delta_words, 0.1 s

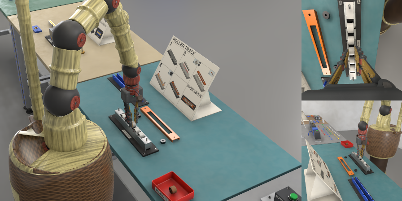R -83 1289 1812, 0 100 -1, -87 0 -50, 20. Camera 1372, 0 55 84, 100 0 0

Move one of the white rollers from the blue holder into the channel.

R right 0 open 34
